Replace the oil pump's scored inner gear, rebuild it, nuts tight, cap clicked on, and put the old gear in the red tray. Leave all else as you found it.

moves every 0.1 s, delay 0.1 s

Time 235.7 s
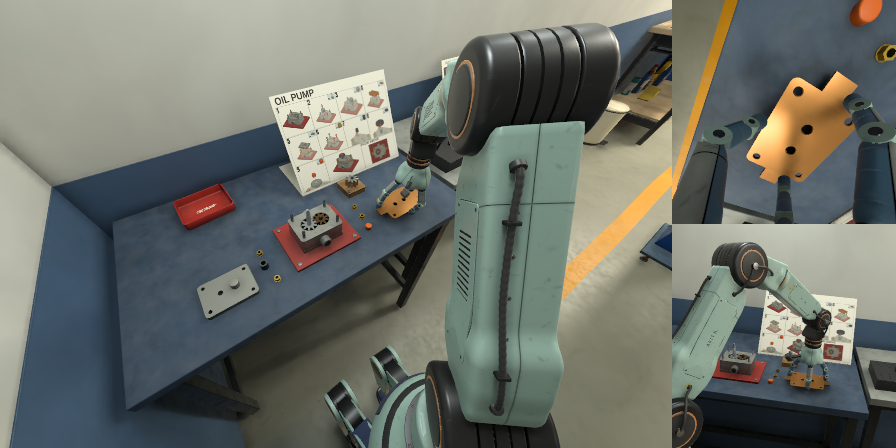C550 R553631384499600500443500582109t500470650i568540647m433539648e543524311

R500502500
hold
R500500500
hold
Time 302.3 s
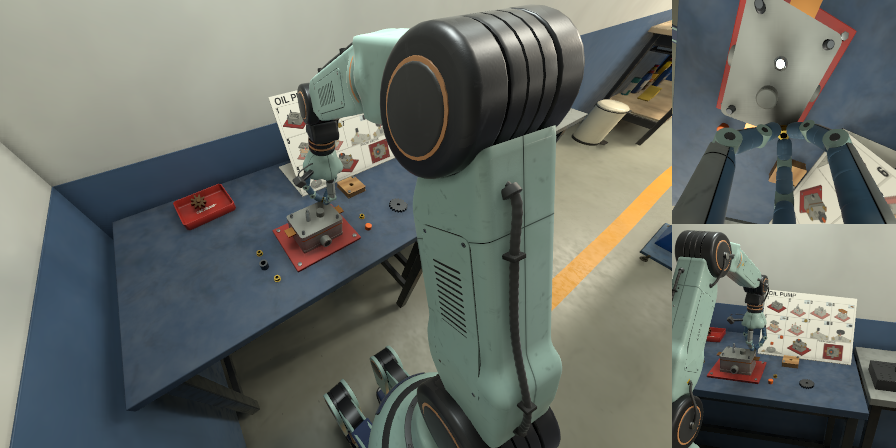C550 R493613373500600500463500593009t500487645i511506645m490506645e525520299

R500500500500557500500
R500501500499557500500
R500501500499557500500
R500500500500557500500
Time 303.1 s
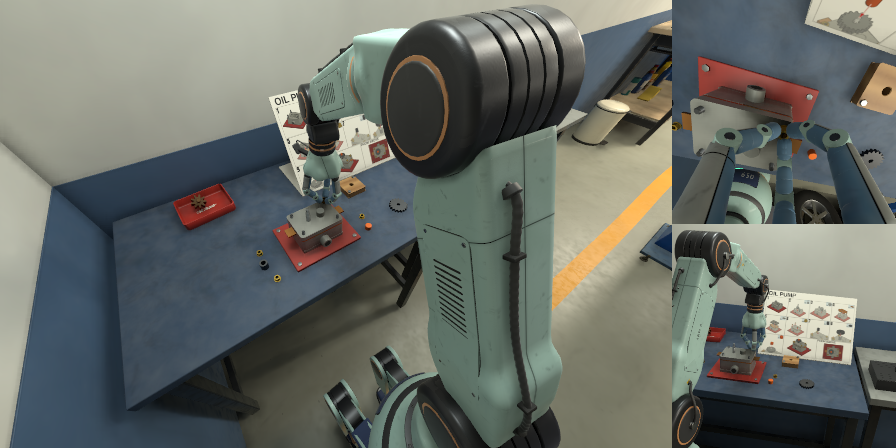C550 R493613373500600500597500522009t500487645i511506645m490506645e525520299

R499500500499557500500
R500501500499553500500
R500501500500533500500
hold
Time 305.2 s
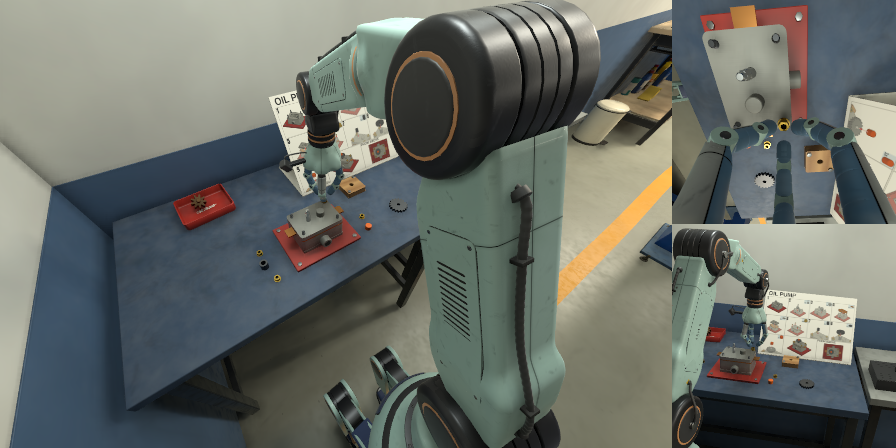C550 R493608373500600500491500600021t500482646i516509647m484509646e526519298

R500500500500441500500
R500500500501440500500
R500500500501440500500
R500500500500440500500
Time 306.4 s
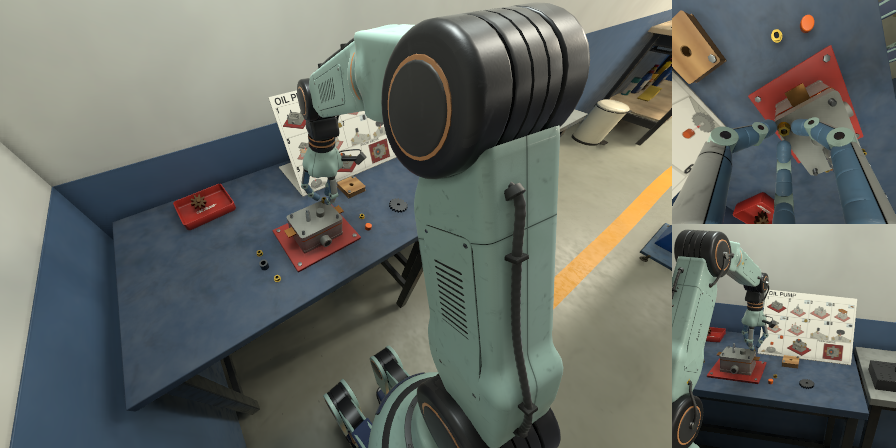C550 R493612373500600500465500406021t500482646i516509647m484509647e526520299

R500502499500488500500
R500500500500498500500
hold
Rt500504500i495497500m504498500
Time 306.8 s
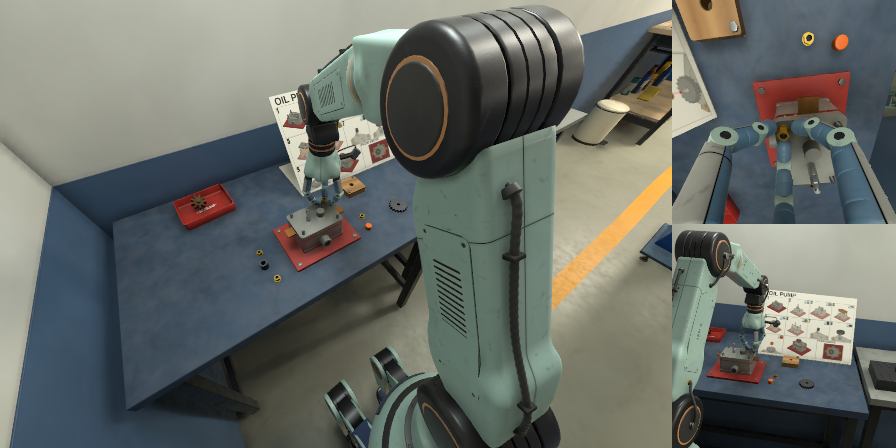C550 R493614373500600500495500400021t500482646i516509647m484509647e525520299

R500499500500502500500
R500500501500508500500t500504501i495497500m504498500
R500500501500528500500t500501500i498499499m501499499
R500500500500548500500t500506497i490495495m509495495
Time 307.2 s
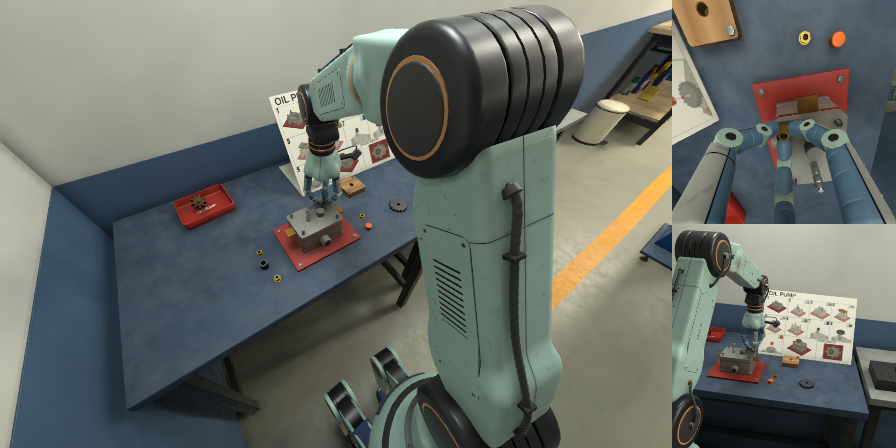C550 R493614373500600500484500401012t500486647i512507647m488507647e525520299

R500500500500557500500t500513492i482490488m517490489
R500500500499559500500t500518489i476487482m523486483
R500500500499559500500t500519488i474485479m525485481
R500500500500560500500t500521487i472485478m528484478
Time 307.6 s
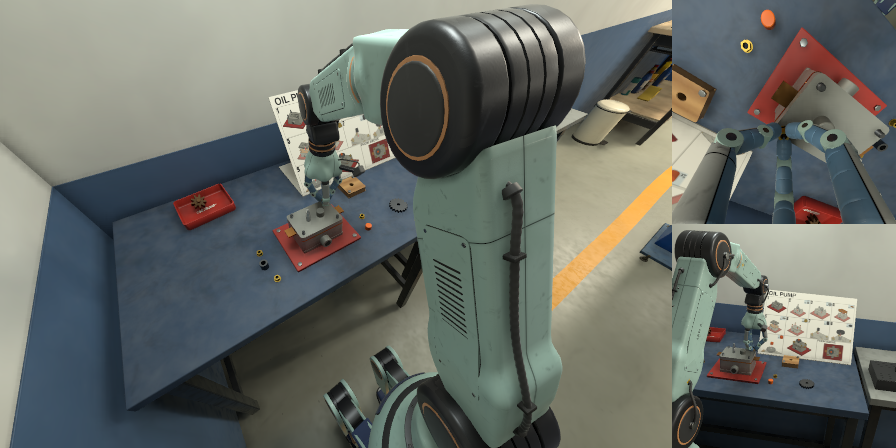C550 R493614373500600500416500446005t500488645i508504644m490506645e525520299

R500499500500559500500t500522487i475486480
R500499500499558500500t500522486m525483479
R500499500499559500500
R500500500500559500500
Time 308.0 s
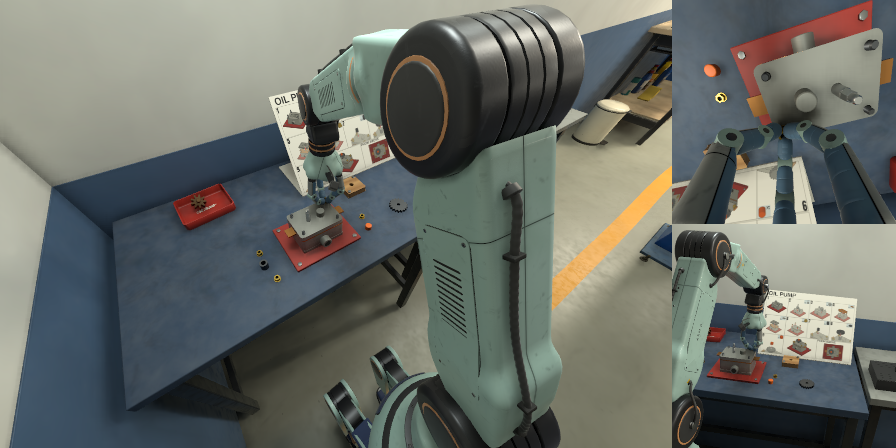C550 R493614373500600500402500521005t500488645i508503644m492507644e525520299

R500500500500559500500
R500500500499559500500
R500500500499559500500i473487479m526482478
R500500500500559500500
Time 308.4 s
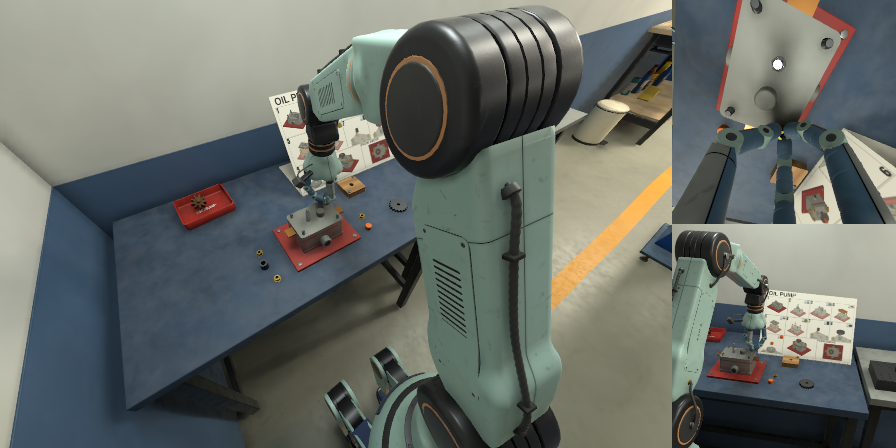C550 R493614373500600500465500594006t500488645i509503644m491506645e525520299

R500500499500560500500
R500500499499559500500
R500500500499558500500
R500500499500560500500
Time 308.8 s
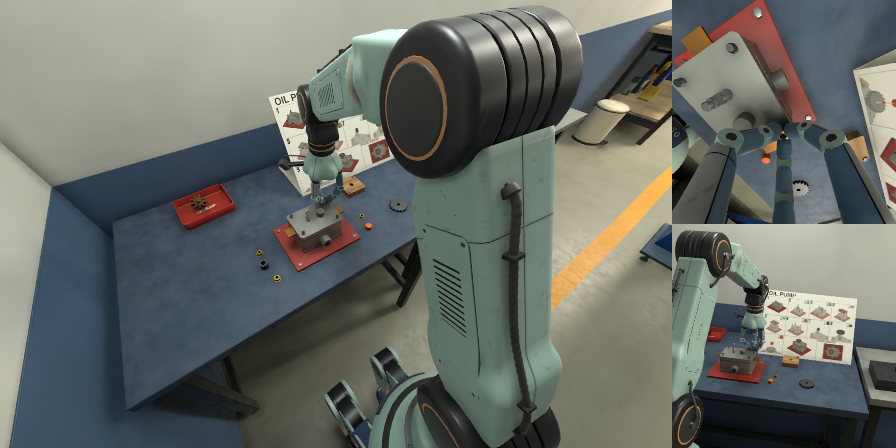C550 R493614373500600500551500586006t500488645i509504645m490506645e525520299

R500500499500559500500
R500500499500559500500
R500500499499558500500
R500500499499558500500
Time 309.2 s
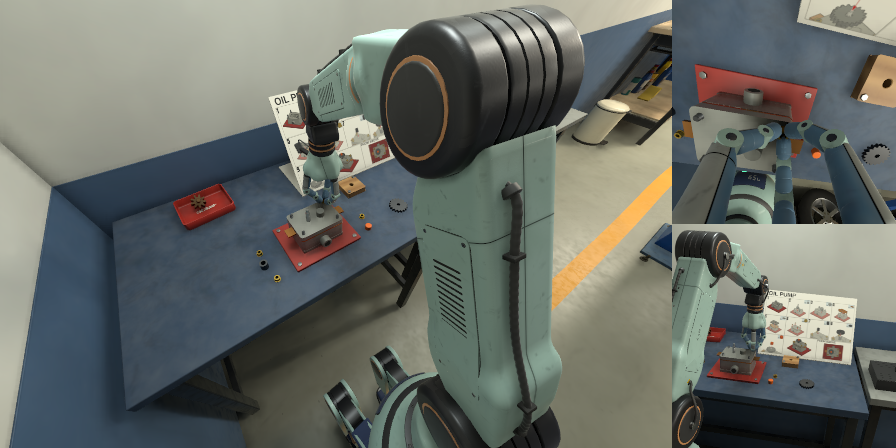C550 R493614373500600500597500525006t500488645i509504645m490505645e525520299

R499500499500559500500
R499500499500556500500
R499500500500534500500
R499500500500512500500
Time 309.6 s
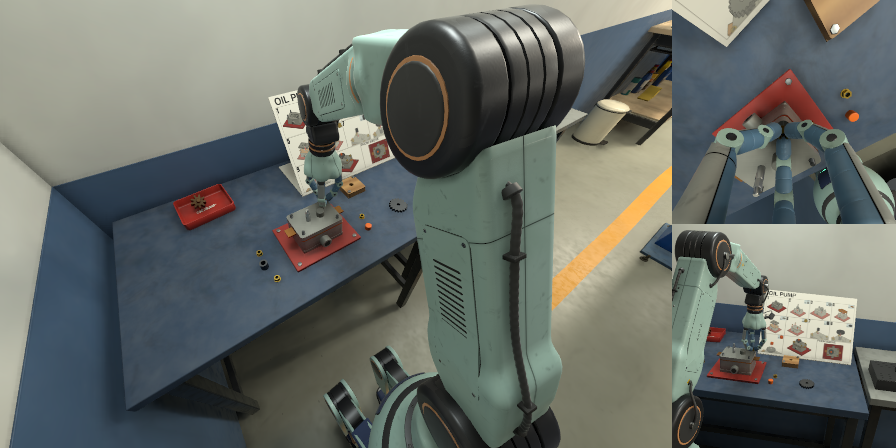C550 R493614373500600500578500438006t500488645i509504645m490505645e525520299

hold
hold
R499498500t500517490i478490485m521486484
R499495500500496501500t500506497i492496496m508495496
R499493500500475501500t500499500i501500500m499500500
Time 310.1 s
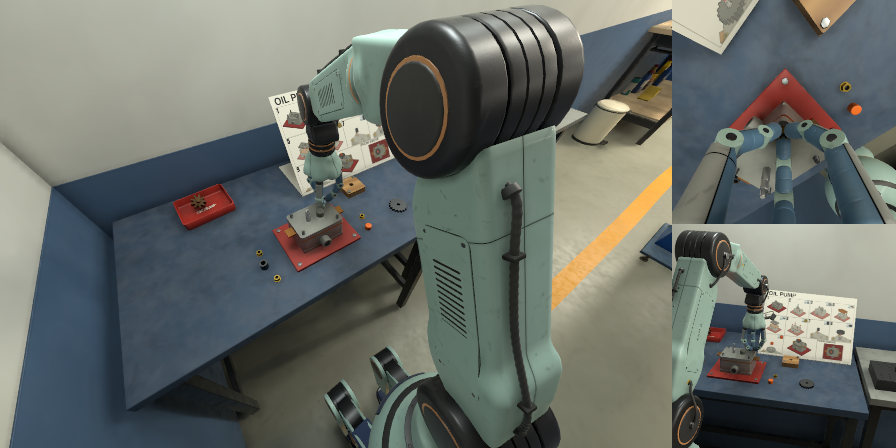C550 R493614373501600500575500434007t500488645i509504645m490505645e525520299

R500491500500452500500t500497500i502501500m498501500
R500491500501442500500t500496500i502500499m498502499
R500491500501440500500t500497501i504503501m496503501
R500494500500441500500t500497501i504503501
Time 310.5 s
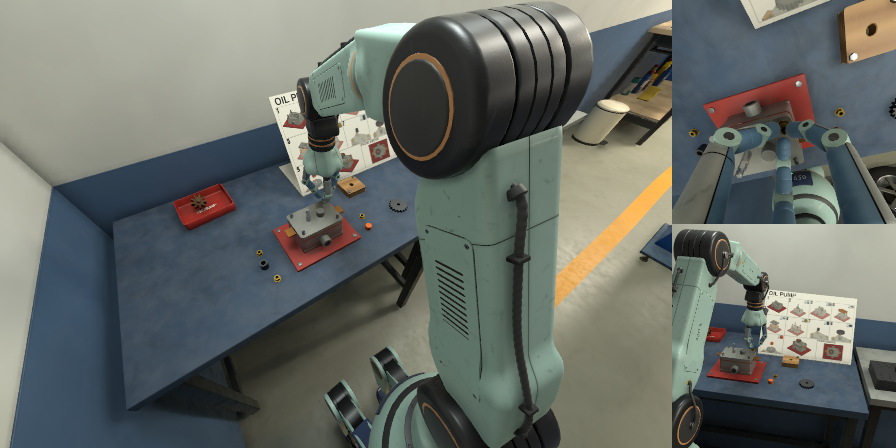C550 R493611373500600500597500477010t500486645i511505645m489506645e526519298

R500498500500441500500m497502501
R500500500500441500500t500498501i502502501
R500500500500441500500
R500500500500441500500i501501500
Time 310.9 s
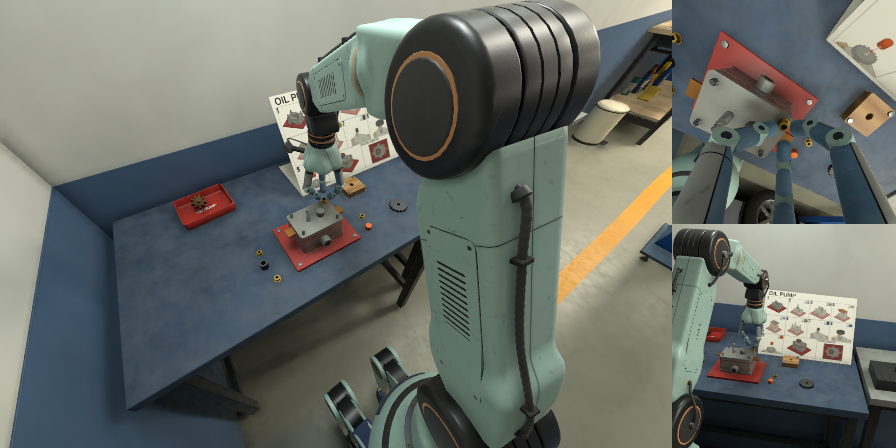C550 R493609373500600500572500569019t500483646i515508646m485509646e526519298

R500500500501441500500
R500500500501440500500
R500500500500441500500
R500500500500441500500
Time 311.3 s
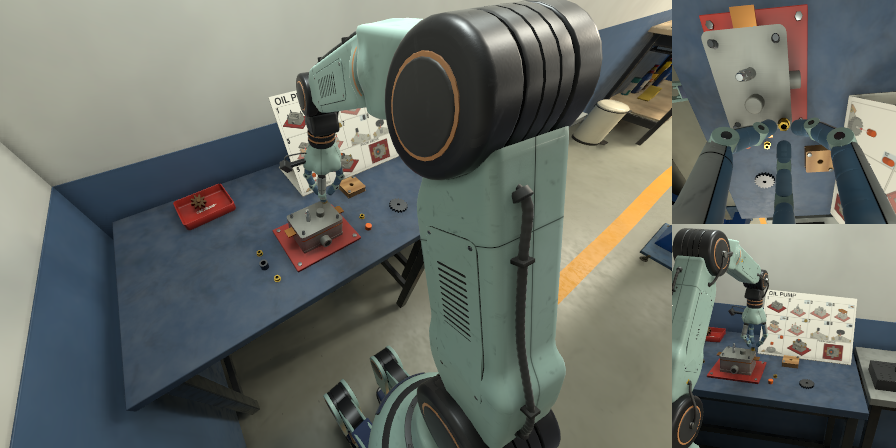C550 R493609373500600501491499600020t500482647i516509646m485509646e526519297

R500500500500441500500
R500500500500441500500
R500500500501440500500
R500500500501441500500
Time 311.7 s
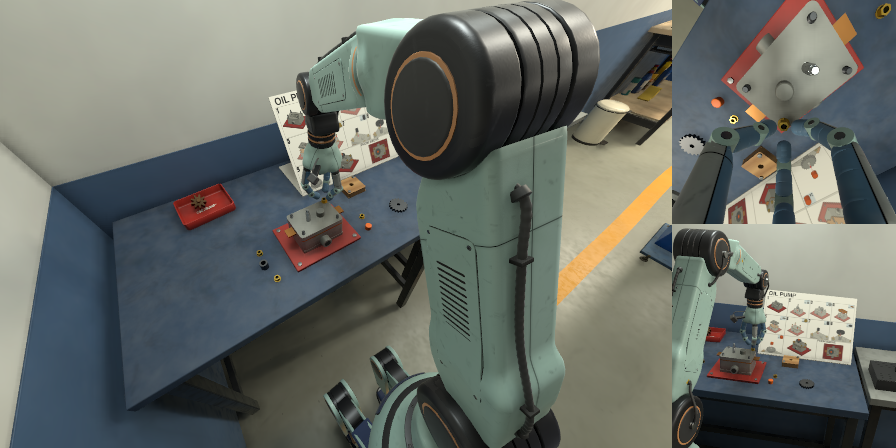C550 R493609373500600500417500555020t500482647i516509646m485509646e526519298

R500500500500440500500
R500500500500440500500
R500501500501441500500
R500506500501440500500
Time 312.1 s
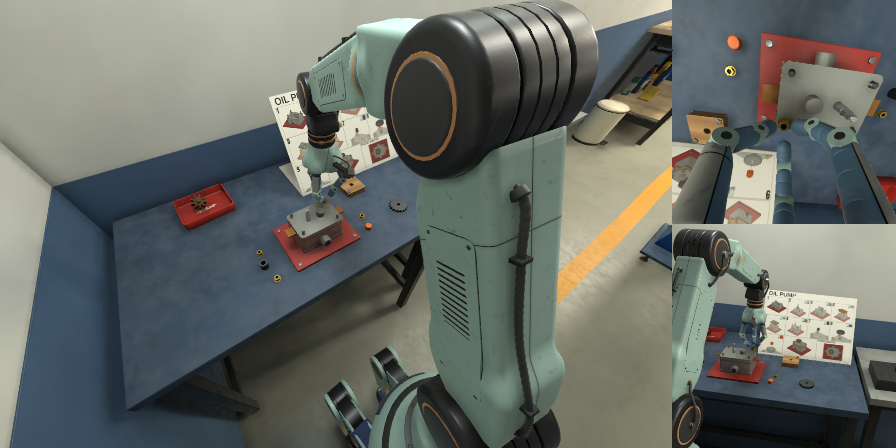C550 R493609373500600500405500469020t500482647i516509646m485509646e526519298

R500510500501441500500
R500512500500441500500
R500510500500445500500
R500506500501465500500
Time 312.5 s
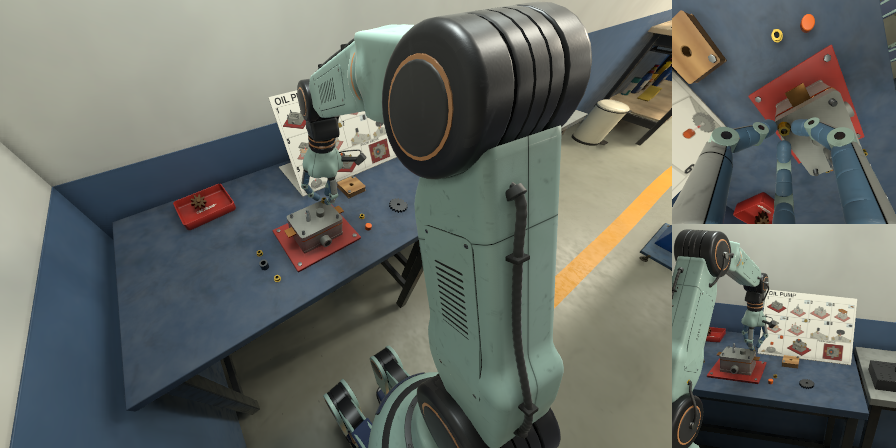C550 R493612373500600500454500411020t500482647i516509646m485509646e526520299

hold
hold
R500500500500500500500
R500500500
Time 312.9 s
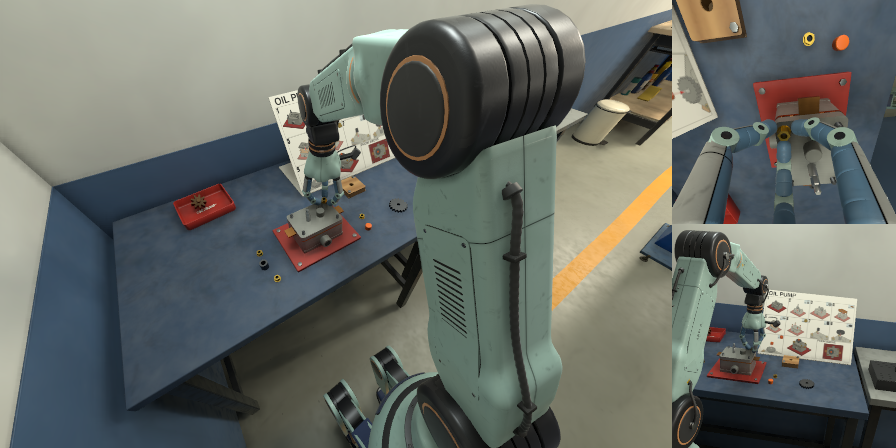C550 R493614373500600500495500400020t500482647i516509646m485509646e525520299

hold
R500499500500501500500t500505500i496498500m503498500
R500500500500502500500
R500500500500507500500t500505500i496498500m504498500
R500500500500527500500t500503500i496498500m504498500
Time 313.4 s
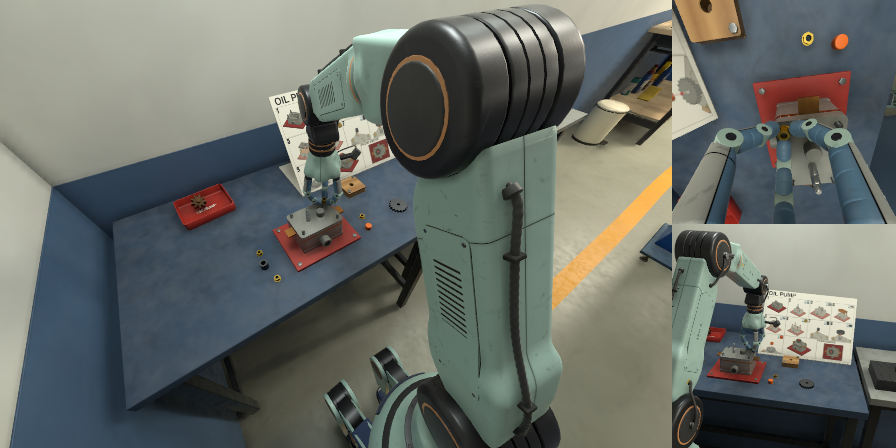C550 R493614373500600500492500400014t500486647i513508646m487508646e525520299

R500500500499548500500t500506497i493496496m507496496
R500500500499557500500t500513492i484491489m515491490
R500500500500559500500t500517489i480489485m519488486
R500500500500559500500t500516491i481489487m518489487
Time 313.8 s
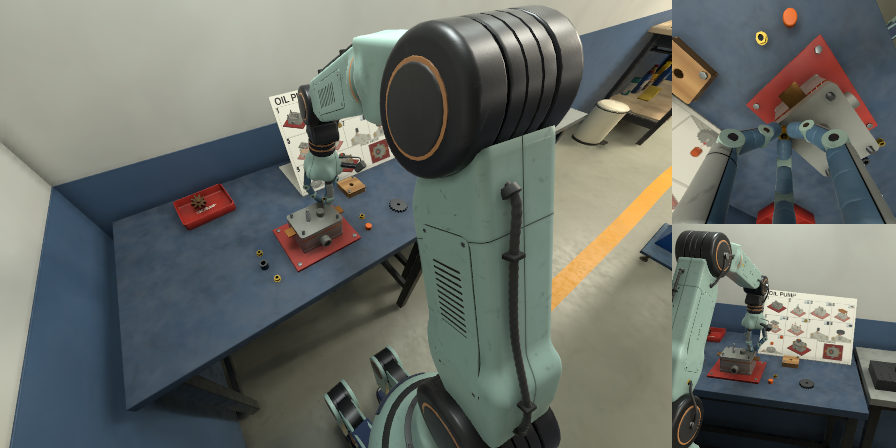C550 R493614373500600500430500429008t500488646i510506645m490506645e525520299

R500499500499559500500t500519489i477487483m522487484
R500499500499560500500t500521487i474485480m523486482
R500499500500559500500t500522486i474485479m523486482
R500499500500559500500
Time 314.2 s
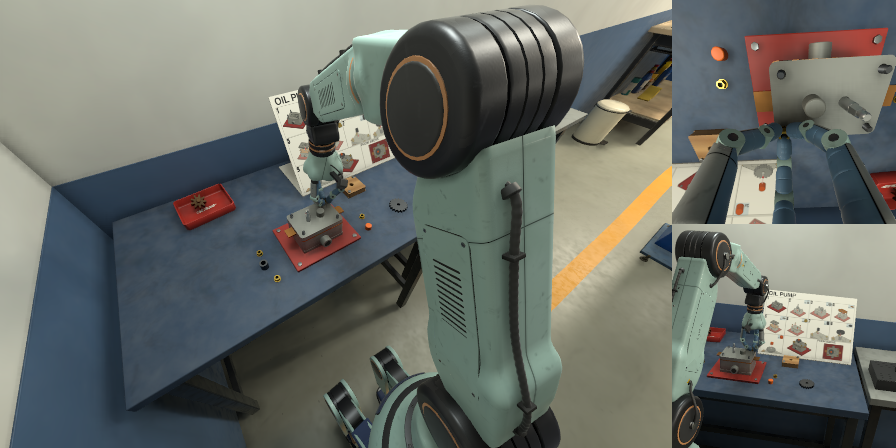C550 R493614373500600500401500510006t500489645i510506645m491505644e525520299

R500499500499559500500
R500499500499560500500
R500499500500559500500
R500499500500559500500
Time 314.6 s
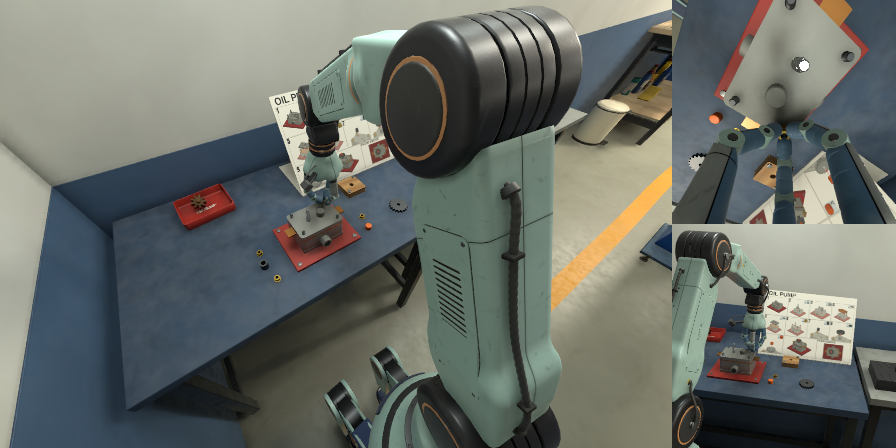C550 R493614373500600500445500584007t500489645i510505645m491506644e525520299

R500499500500560500500
R500499500500559500500
R500499500500558501500
R500499500500558501500
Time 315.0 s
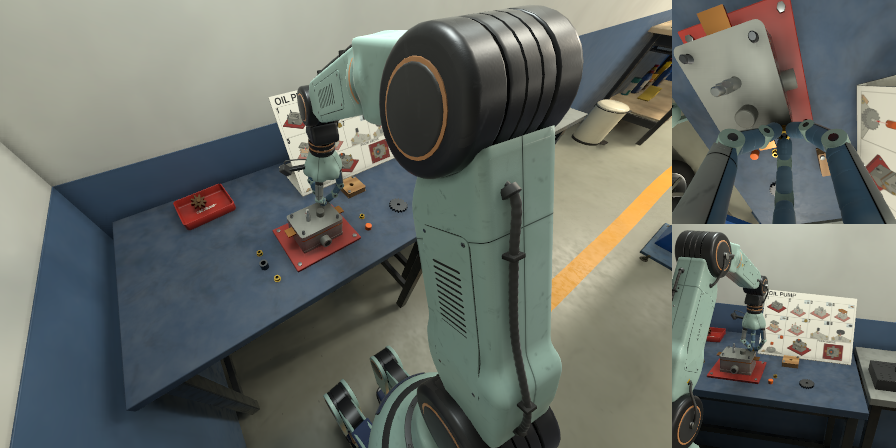C550 R493614373501600500520500598007t500489645i510505645m491506644e525520299

R500499500499559500500
R499500500499560500500
R500500500500559500500
R500499500500559500500i473486479m523484482
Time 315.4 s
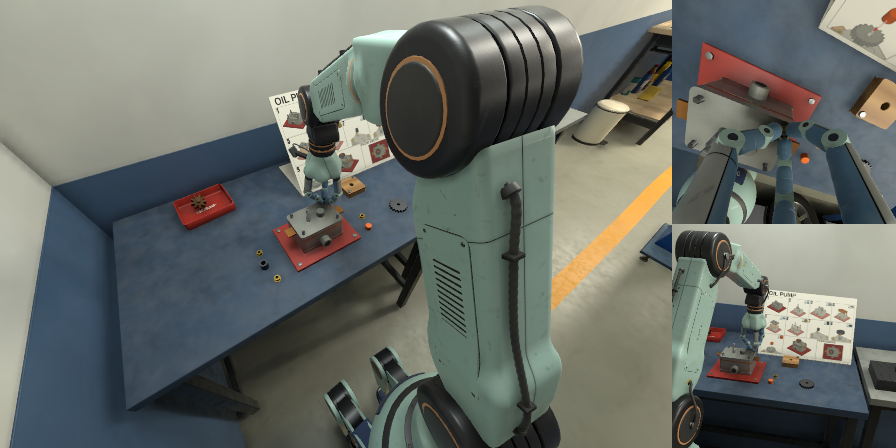C550 R493614373500600500593500536007t500489645i510505645m491506644e525520299

R500499500499560500500
R500500500499559500500
R500500500500555500500
R500499500500534500500
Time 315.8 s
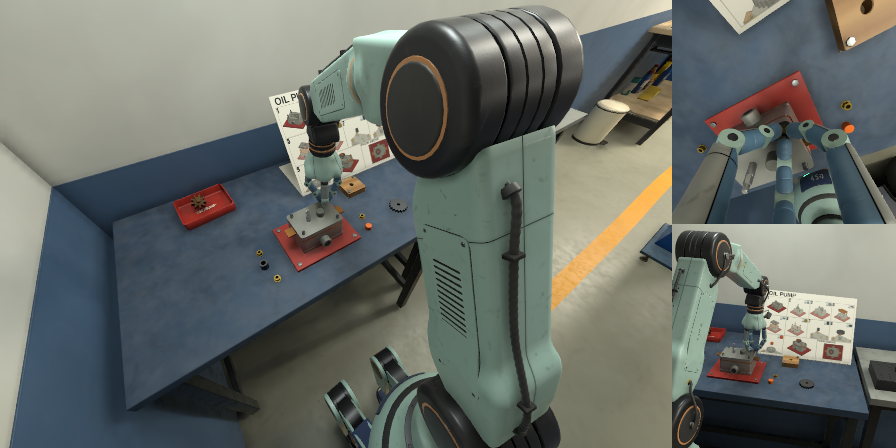C550 R493614373500600500587500451007t500489645i510506645m491506644e525520299

hold
hold
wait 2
Ri474486479m522484482
hold
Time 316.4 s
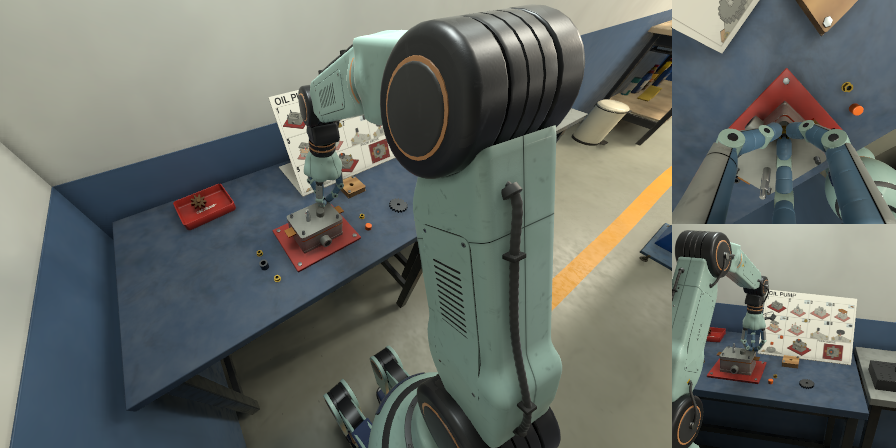C550 R493614373500600500576500435007t500489645i510506645m491506644e525520299

hold
R500496500t500511494i486492491m512492492
R500494500500496500500t500501500i500499500m501500500
R500492500501476500500t500498500i502501500m499501500
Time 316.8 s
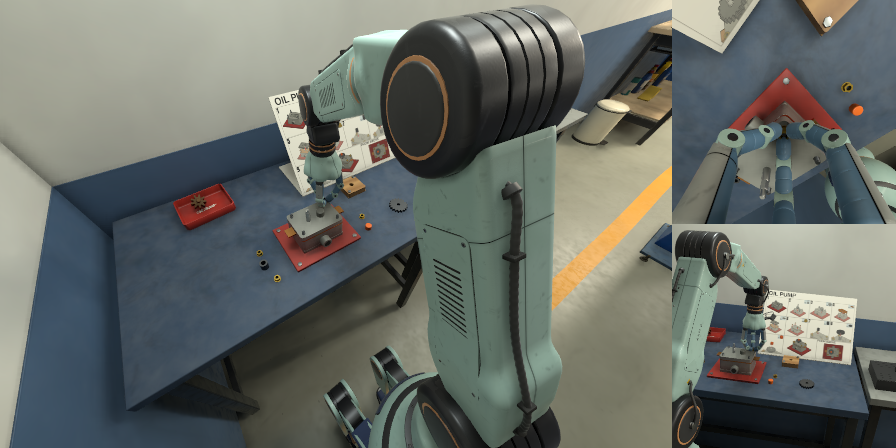C550 R493614373500600500576500435007t500488646i510506645m490505645e525520299

R500491500501454500500t500497500i503501500m498502500
R500491500500443499500t500496500
R500491500500440499500t500496501i503502501m497502501
R500495500500441500500i503502501m497501501
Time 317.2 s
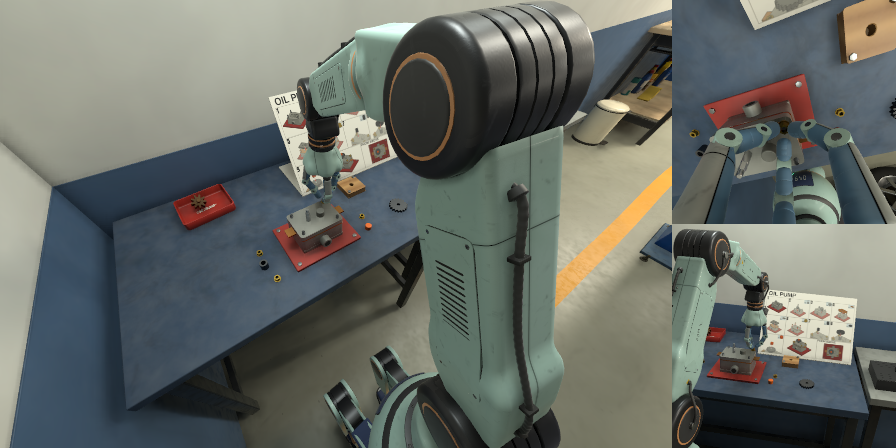C550 R493610373500600500599500487013t500485646i513507645m488507645e526519298

R500498500500441501500t500498500m497501501
R500500500500440500500m498501501
R500500500501441500500t500499500
R500500500500441500500
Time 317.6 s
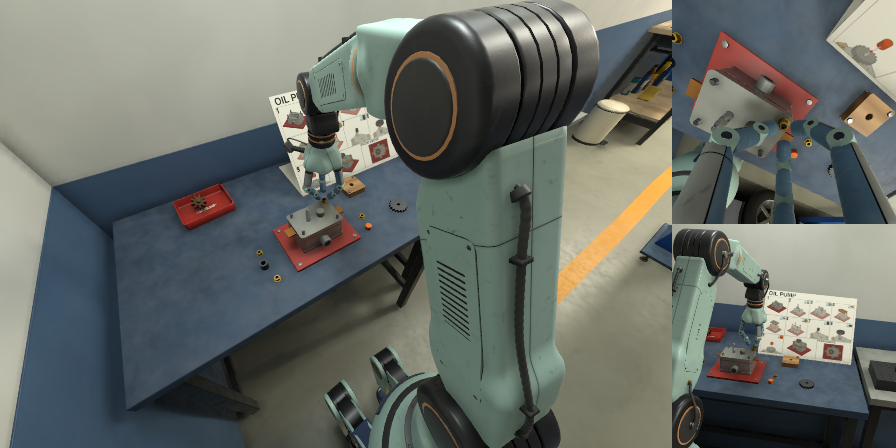C550 R493609373500600500579500561019t500483646i515509646m485508646e526519298

R500500500500440500500
R500500500500441500500
R500500500501440500500
R500500500501441500500
